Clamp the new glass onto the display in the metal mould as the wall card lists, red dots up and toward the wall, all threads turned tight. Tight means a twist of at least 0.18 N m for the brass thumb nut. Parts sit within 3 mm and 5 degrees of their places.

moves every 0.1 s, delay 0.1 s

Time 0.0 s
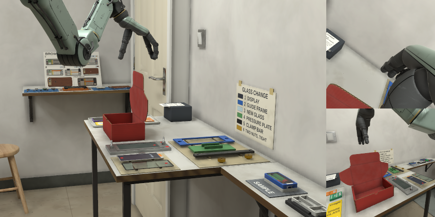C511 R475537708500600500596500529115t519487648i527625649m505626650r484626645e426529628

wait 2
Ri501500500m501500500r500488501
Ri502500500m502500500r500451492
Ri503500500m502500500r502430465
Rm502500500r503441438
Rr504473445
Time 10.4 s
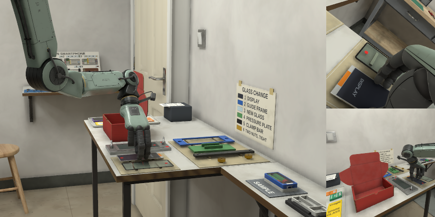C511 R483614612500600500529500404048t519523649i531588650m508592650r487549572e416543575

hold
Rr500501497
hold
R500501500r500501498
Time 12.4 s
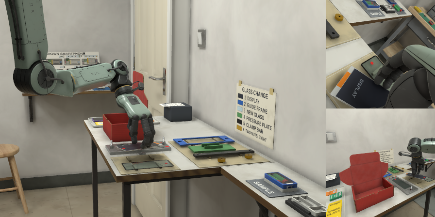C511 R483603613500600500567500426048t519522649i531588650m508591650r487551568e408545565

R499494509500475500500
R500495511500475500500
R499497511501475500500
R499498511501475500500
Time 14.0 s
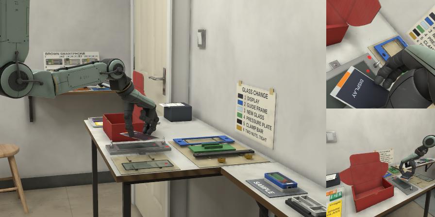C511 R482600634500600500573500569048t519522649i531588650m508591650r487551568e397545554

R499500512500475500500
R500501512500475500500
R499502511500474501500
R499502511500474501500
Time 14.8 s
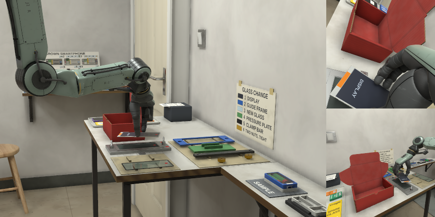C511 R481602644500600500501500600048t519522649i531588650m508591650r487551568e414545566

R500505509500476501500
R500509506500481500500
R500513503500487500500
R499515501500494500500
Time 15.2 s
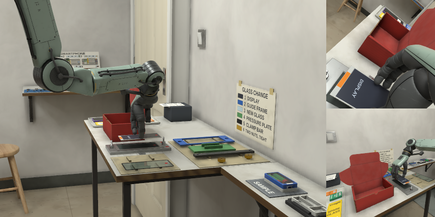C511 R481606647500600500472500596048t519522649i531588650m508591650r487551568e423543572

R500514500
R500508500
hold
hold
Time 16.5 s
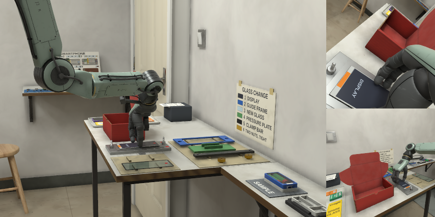C511 R479613647500600500472500596048t519522649i531588650m508591650r487551568e422543572

hold
R500499500500501500500
R501499500500502500500
R501499500500501500500
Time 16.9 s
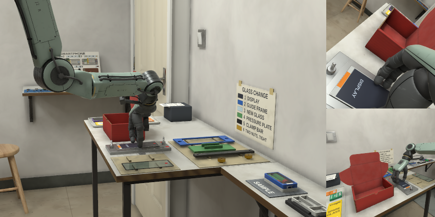C511 R479613647500600500474500596048t519522649i531587650m509591650r487551568e422543572

R500500500500499500500
R500501500
hold
hold
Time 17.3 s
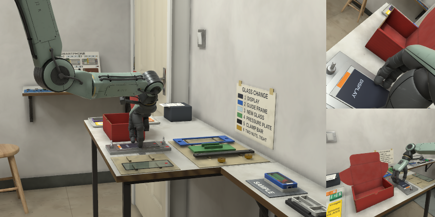C511 R479613647500600500473500596048t519522649i531587650m509591650r487551568e422543572

hold
Rt501509499i499496499m499495499r500501501
Rt501503500i499502500m500499500r500499505
Rt501496500i500507500m500504500r500497508
Rt501493500i500509500m500506500r500497509
Rt500492500r500499507
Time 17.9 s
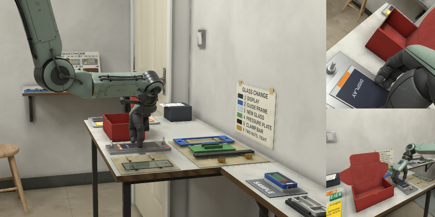C511 R479613647500600500473500596055t519520649i531593650m508594650r487548575e422543572

hold
Rt500498500
Rr500500501
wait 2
R500498500
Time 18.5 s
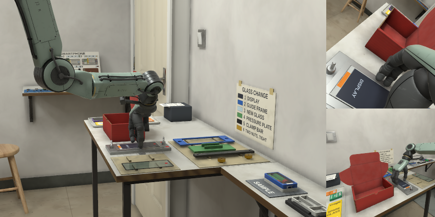C511 R479613647500600500473500596063t519515649i531597650m508597650r487548580e422543572

R500494500t500501500
R500490500
R500486500
R500485500
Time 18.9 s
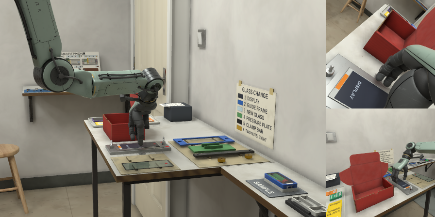C511 R479609647500600500473500596062t519515649i531597650m508597650r487548580e422543572

R500487499
R500492499
R500497500
hold
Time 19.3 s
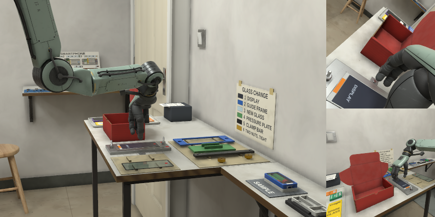C511 R479605647500600500473500596062t519515649i531597650m508597650r487548580e421543571

hold
R501497500500504500500t500503500i500497500m500496500
R501494499501510501500t500507500i500493500m500493500
R503494499501516501500t500510500i500490500m500490500
R505495499500520500500t500510500i500494500m500495500
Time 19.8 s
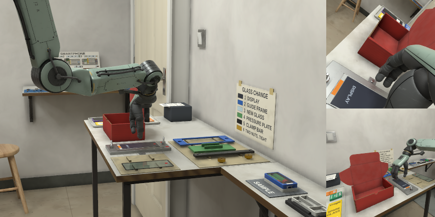C511 R480603647499600500483500599053t519520649i531592650m508592650r487548580e418544569

R507496500500523499500t500504500i500495500m500495500
R509497499500525499500t500503500i500496500m500496500
R510497499500526500500i500498500m500498500
R509498499500526500500t500506499i500497499m500497499r500500498
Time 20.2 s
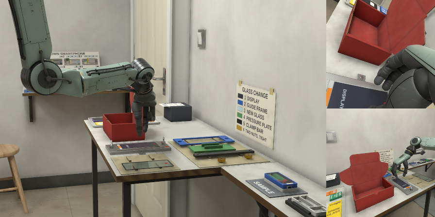C511 R483602646500600500520500598039t520527649i531585650m508585650r487548580e412545565

R509500499500526499500t500501500i500499500m500499500r499500500
R509500499500526499500r500500501
R509500499500526500500t500499500r500500501
R509501499500526500500
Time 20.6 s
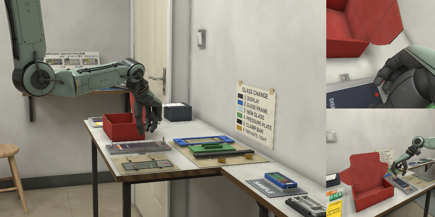C511 R488601646499600500557500582036t519529649i531584650m508584650r486548580e408545563

R510502499500526499500
R510503499499526499500
R508504500499526500500
R507506500500524500500
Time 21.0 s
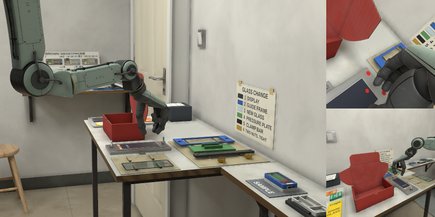C511 R492602645500600500585500553036t519529649i531584650m508584650r487548580e409545565

R504511500500519499500
R502515500500512500500
R500517500500506500500
R500515500
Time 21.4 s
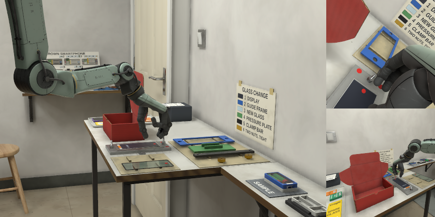C511 R494608645500600500595500530036t519529649i531584650m508584650r487548580e410545567

R500509500
hold
hold
hold
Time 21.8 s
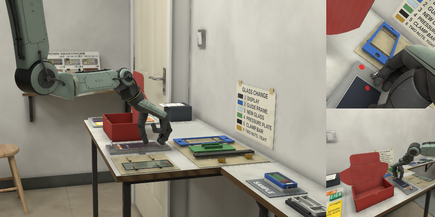C511 R494611645500600500596500529036t519529649i531584650m508584650r487548580e410545567

hold
R500501500
R500502500
R500503500
R500503500
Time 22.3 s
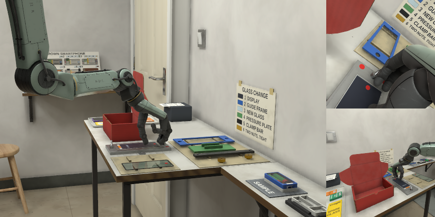C511 R494612645500600500596500529036t519529649i531584650m508584650r487548580e410545567

R500502500
R500502500
R500503500
R500503500
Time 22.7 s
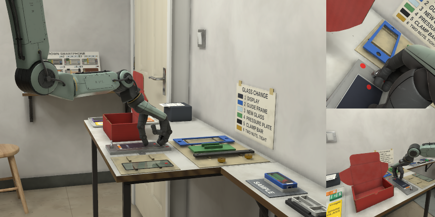C511 R494613646500600500596500529036t519529648i530583650m508584650r487548580e410545567

R499504499
R500500500
hold
hold
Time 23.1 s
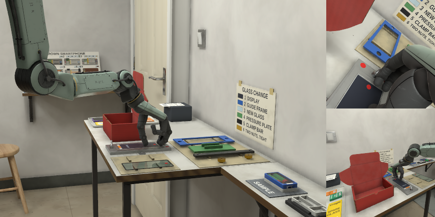C511 R494613646500600500596500529035t519529648i530583650m508584650r487548580e411545567

hold
hold
hold
hold
R500501499
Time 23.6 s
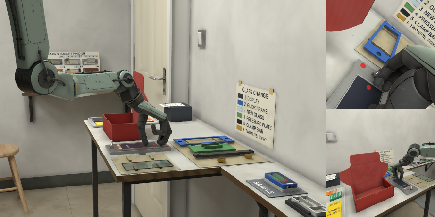C511 R494613646500600500596500529035t519529648i530583650m508584650r487548580e410545567

hold
R499500499
R498500500
R498501500
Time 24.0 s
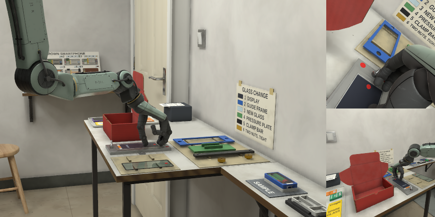C511 R493613645500600500596500529035t519529648i530583650m508584650r487548580e410545567

R498501499
hold
R499501499
R498501500
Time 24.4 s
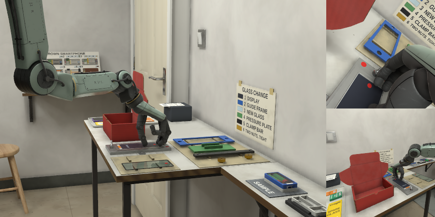C511 R493613645500600500596500529035t520530648i531584650m508584650r487548580e410545567

Rt500499501
R499501499t500498501
hold
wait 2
R500498500t499497500
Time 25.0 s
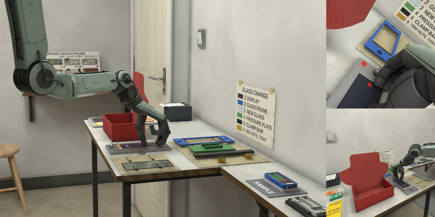C511 R492613645500600500596500529035t520530649i531584650m508584650r487548580e410545566

R500494500
R500489501t500499500
R500485501t500501500
R500485500
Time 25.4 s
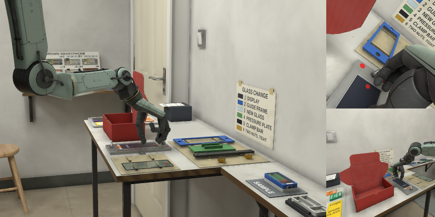C511 R492609645500600500596500529037t519527649i531584650m508584650r487548580e409545566

R501487500
R501493500
hold
hold
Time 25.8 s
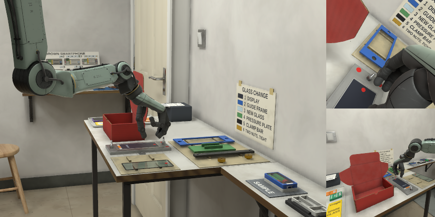C511 R492605645500600500596500529036t519528649i531584650m508584650r487548580e409545566

R500499500
hold
Re500504500
Re500507500
Re500509500
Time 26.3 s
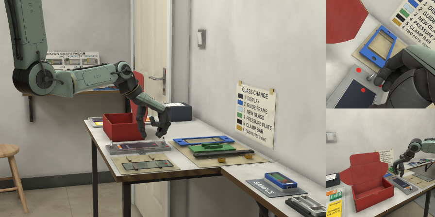C511 R492605645500600500596500529036t519528649i531584650m508584650r487548580e409547566

Re500510500
Re500512501
R500499500e501514501
Re501515501
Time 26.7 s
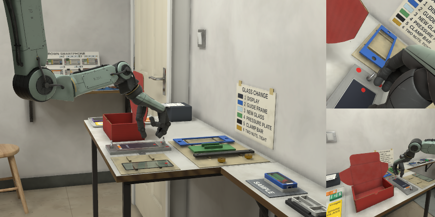C511 R492605645500600500596500529036t519528649i531584650m508584650r487548580e409552566

Re501516502
Re502518502
Re502519502
Re502519503
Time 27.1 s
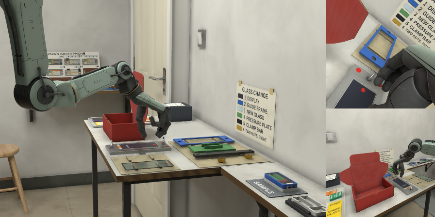C511 R492605645500600500596500529036t519528649i531584650m508584650r487548580e410560566

Re503519503
Re503519504
Re503519504
Re504519504
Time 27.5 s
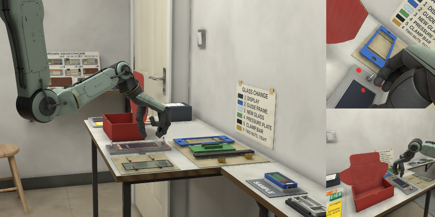C511 R492605645500600500596500529036t519528649i531584650m508584650r487548580e411568568

Re504519505
Re505519506
Re505519506
Re505519506
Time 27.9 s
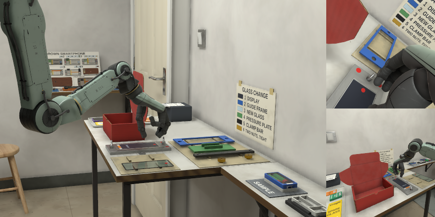C511 R492605645500600500596500529036t519528649i531584650m508584650r487548580e412577570

Re505519507
R500500500e506519507
Re506519508
Re507519508
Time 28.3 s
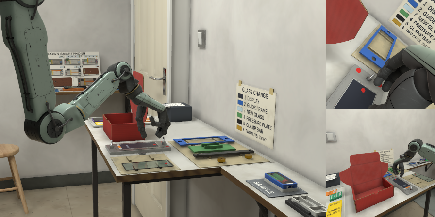C511 R492605645500600501596500529036t519528649i531584650m508584650r487548580e415586573

Re507518508
Re506515507
Re505511506
R500501500e504509505
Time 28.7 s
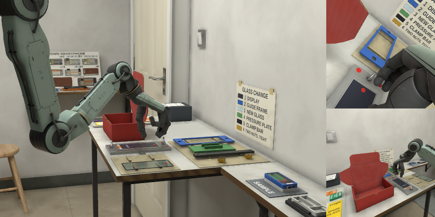C511 R492605645500600501596500529036t519528649i531584650m508584650r487548580e417593575

Re503507504
hold
Re502504502
hold
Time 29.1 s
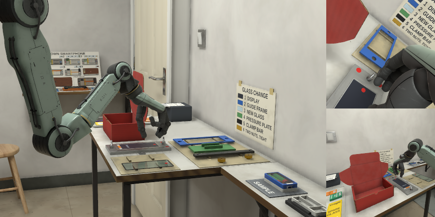C511 R492605645500600500596500529036t519528649i531584650m508584650r487548580e418595577

hold
hold
hold
R504497497499495500500t500498500i500503500m500502500
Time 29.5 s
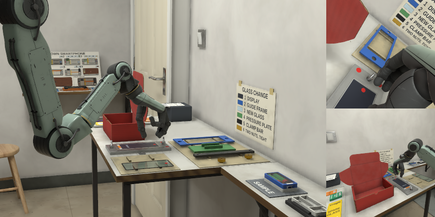C511 R492605645500600500596500529036t519528649i531584650m508584650r487548580e418595577

R510492496499490500500t500494500i500506500m500506500
R518491499500484500500t500491500i500509500m500509500
R525493503500480500500t500489500i500510500m500511500
R530495507500477500500t500489500i500511500m500511500
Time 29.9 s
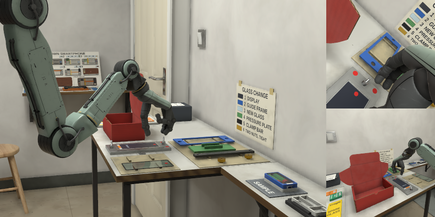C511 R500602645500600499586500551054t519520649i531593650m508593650r487548580e424594578

R532496510500475500500t500489500i500511500m500511500
R532498511501475500500t500489500i500511500m500511500
R532499513501475500500t500489500i500511500m500511500
R531499514501475500500t500488500i500511500m500511500
